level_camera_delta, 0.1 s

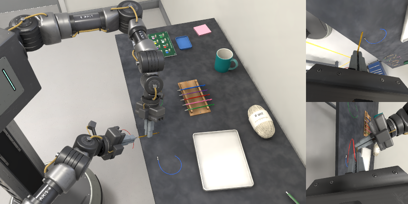R -107 930 569, 63 57 52, 44 -82 37, 2. L -45 979 623, -8 86 -50, 75 -28 -60, 2. Camera 1081, -2 78 62, 100 3 0

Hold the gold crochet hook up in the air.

R501500500534532527498 L498499499500501500498
